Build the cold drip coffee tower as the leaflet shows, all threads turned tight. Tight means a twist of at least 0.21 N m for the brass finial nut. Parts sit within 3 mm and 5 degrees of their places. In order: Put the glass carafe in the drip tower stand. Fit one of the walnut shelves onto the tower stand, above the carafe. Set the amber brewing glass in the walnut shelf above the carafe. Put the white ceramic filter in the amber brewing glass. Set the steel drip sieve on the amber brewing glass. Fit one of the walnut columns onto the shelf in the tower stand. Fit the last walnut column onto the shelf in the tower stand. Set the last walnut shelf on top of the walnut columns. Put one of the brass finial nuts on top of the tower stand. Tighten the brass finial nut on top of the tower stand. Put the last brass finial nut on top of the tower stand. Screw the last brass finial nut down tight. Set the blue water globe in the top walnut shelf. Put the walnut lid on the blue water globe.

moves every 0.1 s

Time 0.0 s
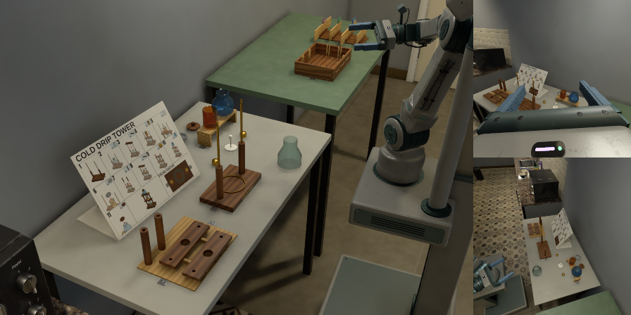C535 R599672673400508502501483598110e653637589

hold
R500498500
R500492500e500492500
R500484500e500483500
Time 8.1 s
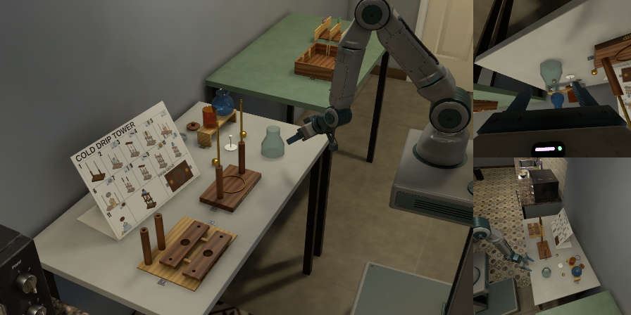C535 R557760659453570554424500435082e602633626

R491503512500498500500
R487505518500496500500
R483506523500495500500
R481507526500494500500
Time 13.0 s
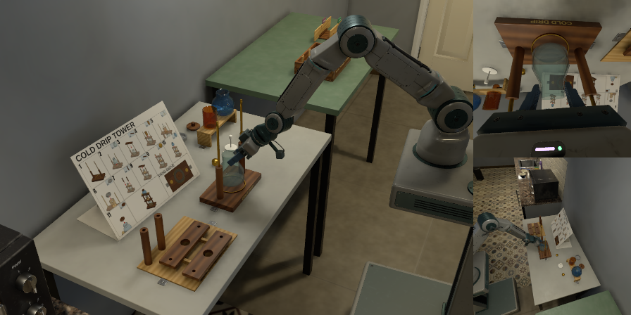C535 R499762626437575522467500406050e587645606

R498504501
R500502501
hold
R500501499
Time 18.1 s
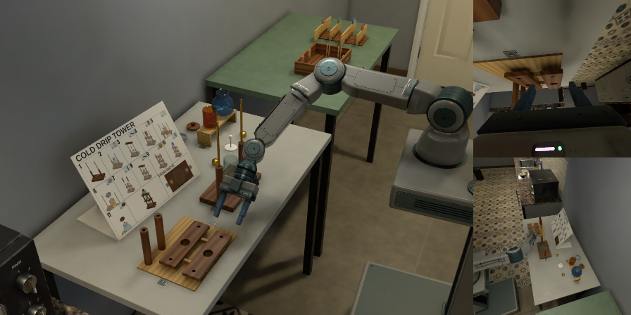C535 R495778565464563431589500454067e580696649

R498505494
R499502498499500500500
R500501499
hold
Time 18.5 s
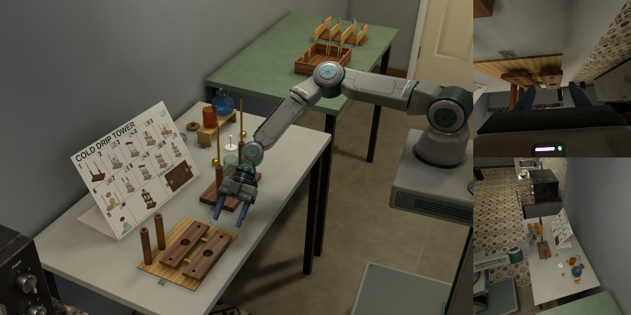C535 R495779564464562430589500454067e579699648

hold
R499502498
R498504496
R496508492
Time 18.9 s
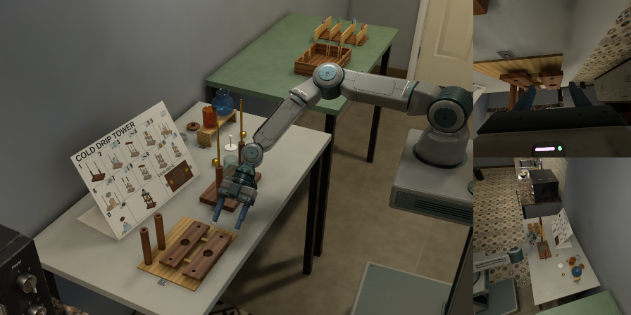C535 R494780563464562431589500454067e579699647

R493511489
R492514485
R491515484
R493514485
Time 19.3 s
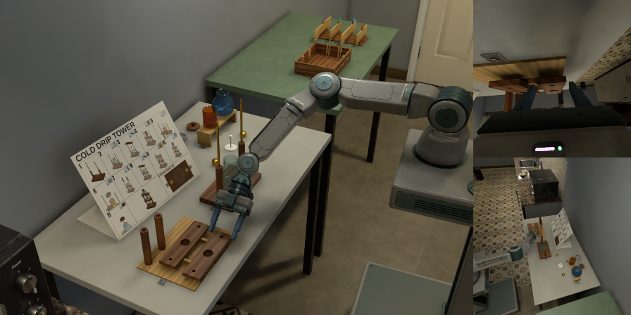C535 R491786557464562430589500454067e576705641

R494510489
R496506493
R498503496
hold
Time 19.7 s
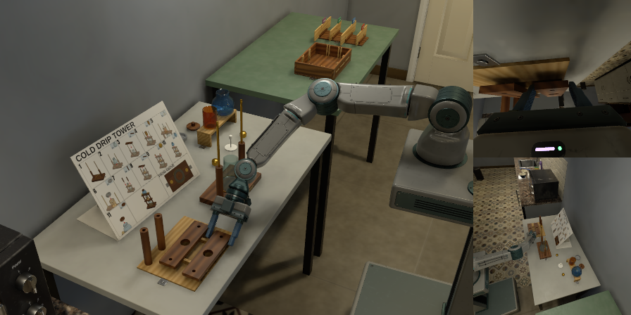C535 R489788554464562431589500454067e574708637

hold
hold
R500500500500500500477
hold
hold
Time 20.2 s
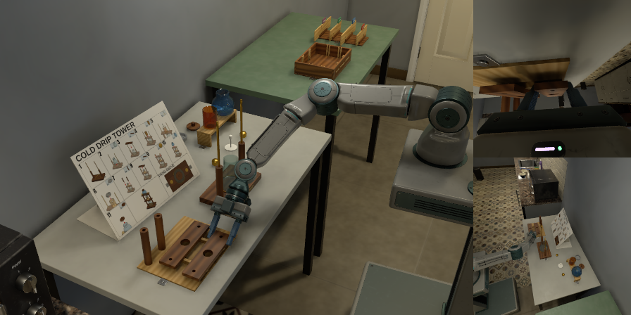C535 R489788554464562431589500454055e574708637

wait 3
R500497500
R500494500
R500486501
R501478502
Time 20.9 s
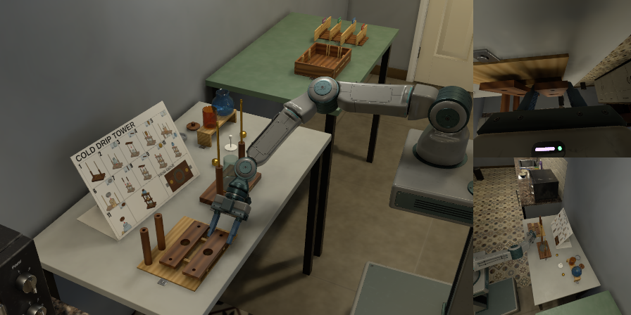C535 R489786554464562431589500454056e574706637

R501467504
R501460506500499500500
R501452510
R502448512500498500500
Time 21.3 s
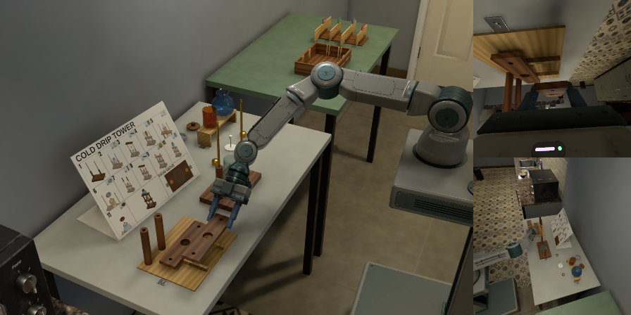C535 R490770557464563431589500454056e576693641

R503446514500497500500
R503445515
R502445516500498499500e513462507
R503445516500497499500
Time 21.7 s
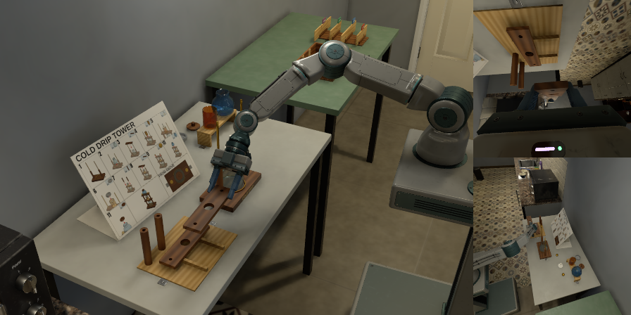C535 R491747563467563430590500457056e581677645

R502445516500497500500
R503446516500498500500
R503447518500498500500
R503450521
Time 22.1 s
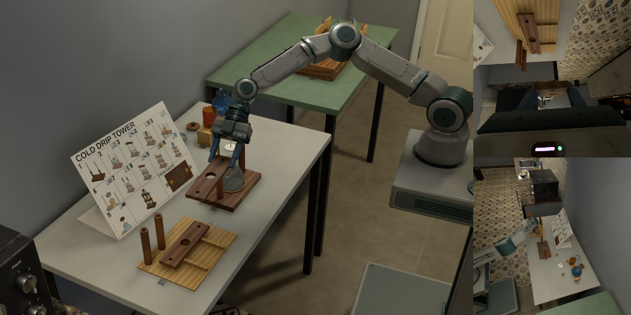C535 R492724570470564429592500460056e587664647

R503458528500500500500
R504465535500502500500
R505474543500504500500
R506480549500505500500
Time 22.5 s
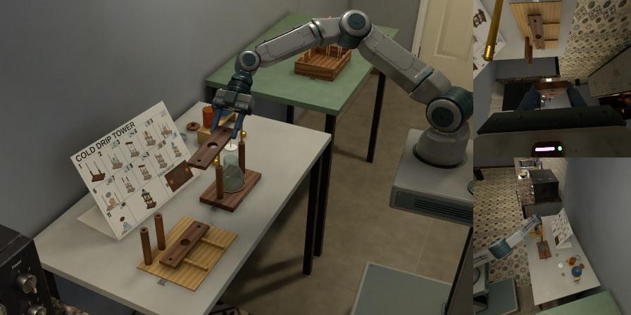C535 R494709584468564430591500458056e595657652

R506485553499506500500
R506487555499506500500
R507490556500506500500
R508493555500505500500
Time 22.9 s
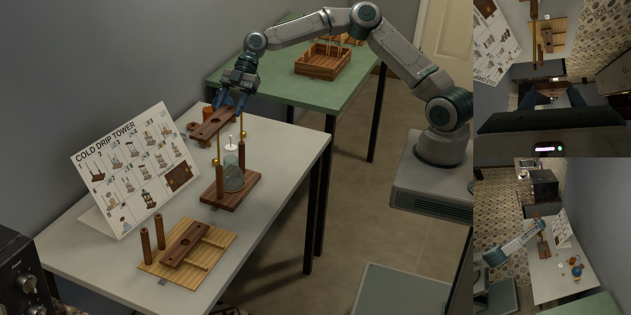C535 R497704607462564433587500450056e605654661

R511499553499502500500
R512505552
R512510549499498501500
R512512544499496501500
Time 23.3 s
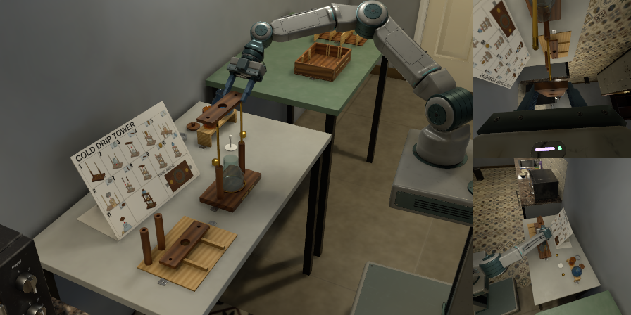C535 R502705629461563433586499449056e612657670

R510512535
R508511525499497500500
R505508514
R502506507
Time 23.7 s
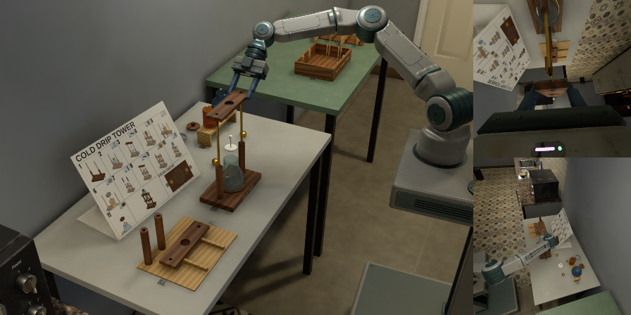C535 R506710641464562430588499453056e614662675

R501504502
R501503500
R500502500
hold
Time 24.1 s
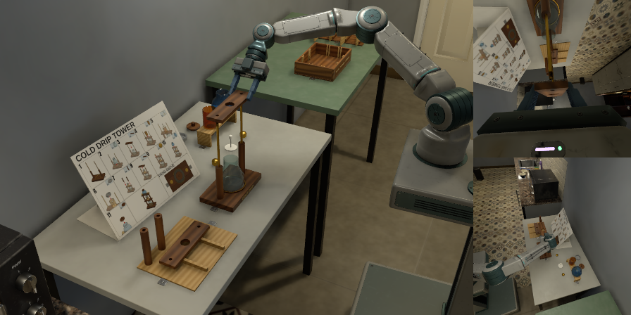C535 R506711641464562430588499453056e614663675

R500500500
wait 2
R500501500
R500503499
R500505499
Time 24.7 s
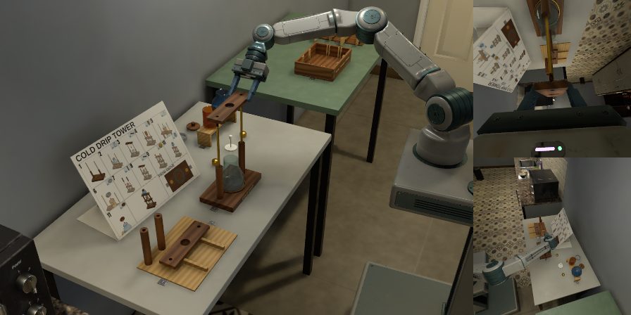C535 R506712641464562430588499453056e614663676

R500506500
R500506500
R500505500
R500505500
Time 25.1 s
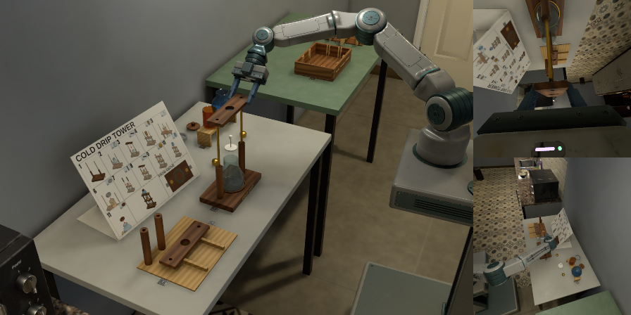C535 R506715641464562430588499453056e614665676

R500505501
R500506501
R500506500
R501506500
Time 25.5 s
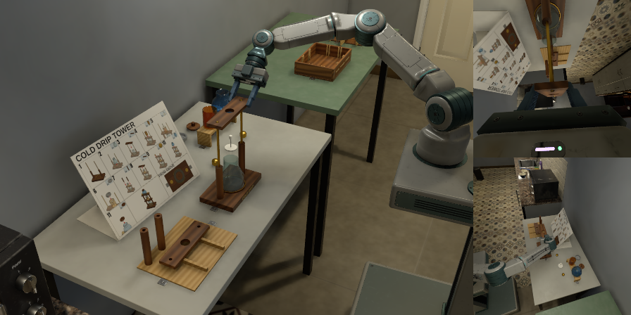C535 R506717641464562430588499453056e613666676

R501504500
R500502500
hold
hold
hold
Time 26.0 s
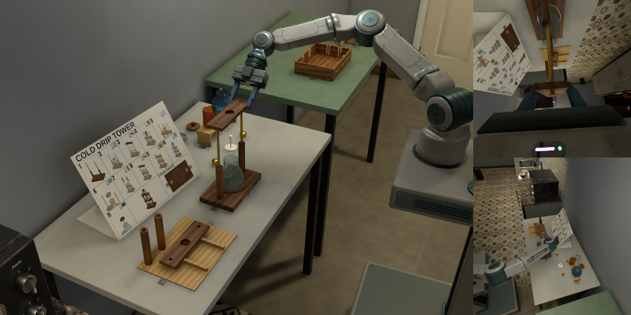C535 R506718641464562430588499453056e613666677

R501502500
R501507500
R500516500
R500524500e499515506
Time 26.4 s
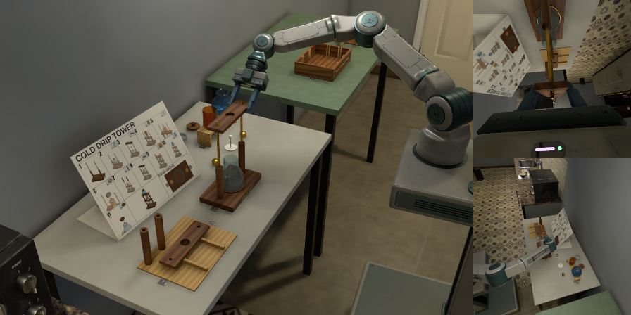C535 R506721641464562430588499453056e613668677

R500531500
R500535500
R500536501
R500536500
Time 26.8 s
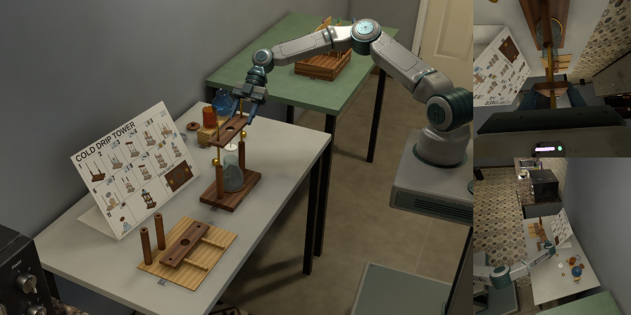C535 R506736641464562430588499453056e612676680

R500536500
R500536500
R500531500
R500526500
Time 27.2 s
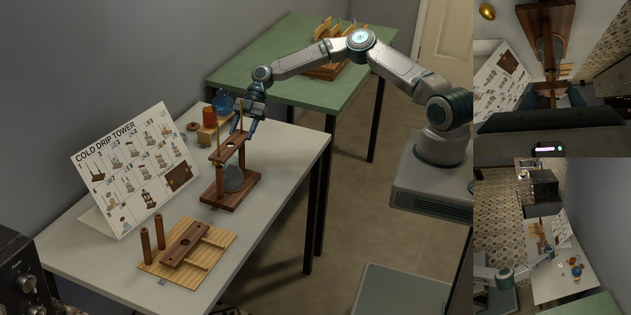C535 R506750641464562430589499454056e610685681

R501518500
R500510501
R500504501
R500501500
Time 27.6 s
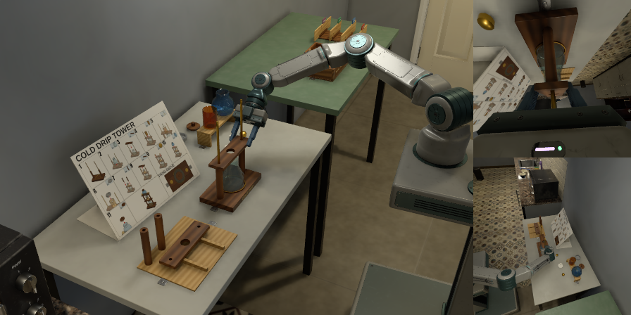C535 R506756641464562430588499453056e609688681

hold
hold
hold
R500500500500500500517
hold
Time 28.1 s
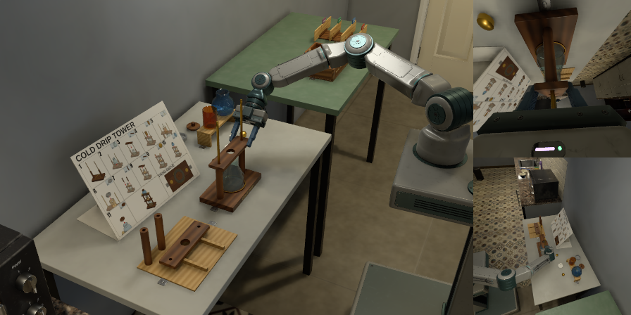C535 R506756641464562430588499453070e609688681

hold
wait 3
R501498501
R502496504
R504492509
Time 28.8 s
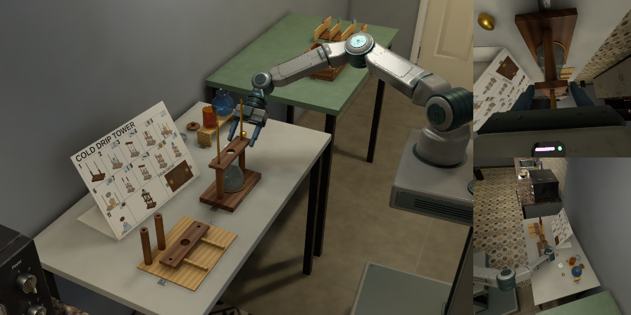C535 R506755642464562430589499453073e609687681

R506489514
R508486519500502500500
R508485524500505500500
R503489529501511500500
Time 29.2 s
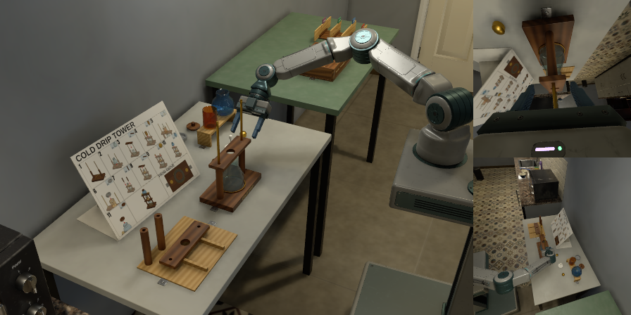C535 R509750649462562432587499450073e614684684

R497495532501517500500
R490502534500523500500
R486507536500528500500
R483511537501532499500
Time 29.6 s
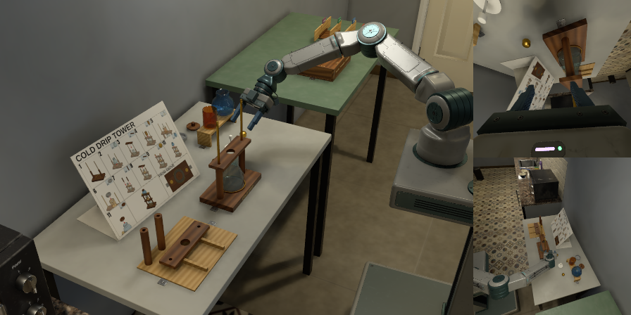C535 R506750664442562447567499426073e621680686

R480511538501533499500
R477509539501533500500
R474507540501534500503
R472504540500534500500
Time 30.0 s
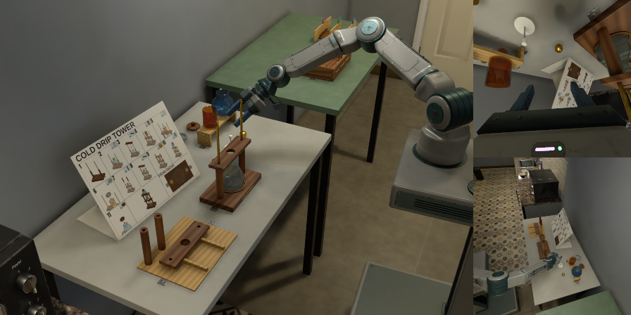C535 R497754680425563480525500403075e617674682

R472501540500534500500
R476500539501534501500
R482500535502533501500
R489502529501529501500
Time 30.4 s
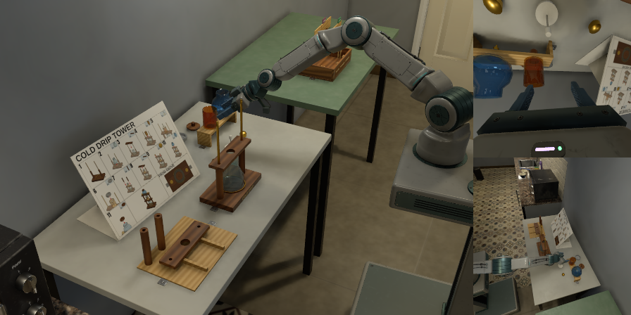C535 R488755696424563517477500403076e601667667

R495503523501525502503
R499505518501518501500
R499505511501512501500
R498504506501506500500
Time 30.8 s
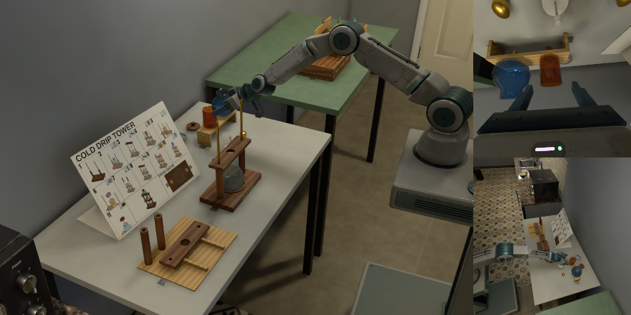C535 R486756704430561538452500412079e590666653

R498504502
R498502501
R499501500500500500500
R499500500
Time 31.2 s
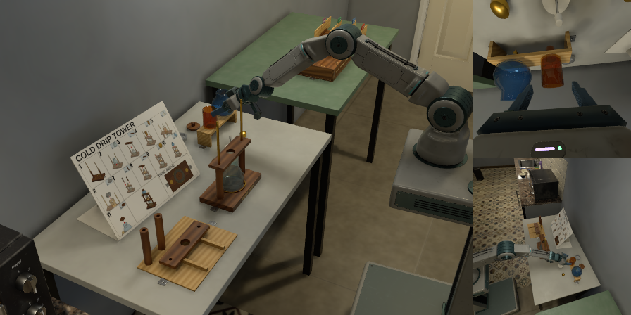C535 R486757705431561540450500413079e589667652

hold
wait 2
R499501501
R496503502
R492507504
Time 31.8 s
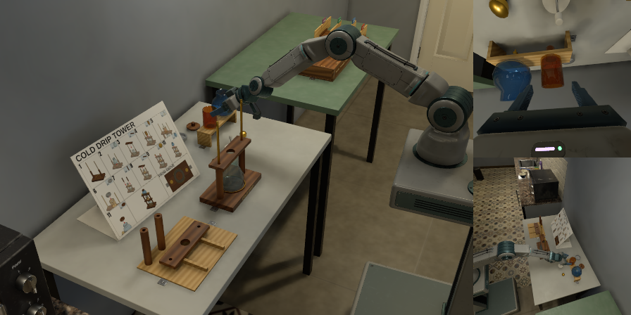C535 R485758706431561540450501413079e588668652

R488512506
R484514509
R483515510
R485512508
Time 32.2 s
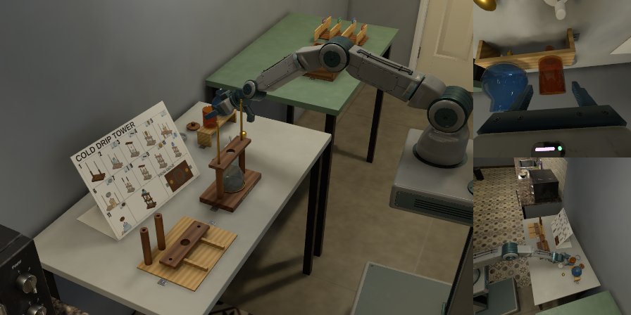C535 R479763709431561540450501413079e583679650

R489510506
R493506504
R496504503
hold
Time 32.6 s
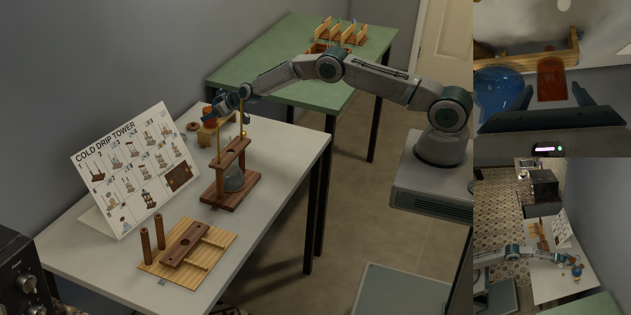C535 R475766711431561540450501413079e581686649

hold
hold
hold
R500500500500500500474
hold
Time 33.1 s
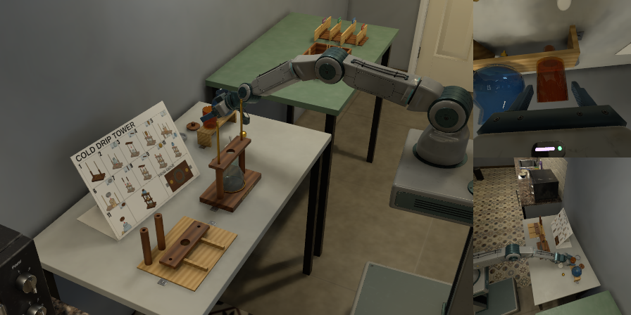C535 R475767711431561540450501413064e581686649

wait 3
R500500500500500500495
hold
hold
R500497500
R500494500
R500486500
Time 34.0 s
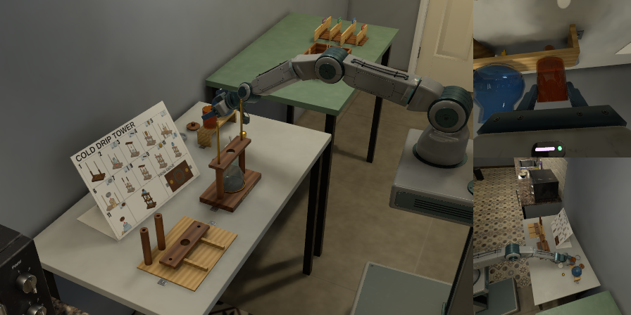C535 R475766711431561540450501413057e581685648

R501479500
R500470500
R500464499
R501458498
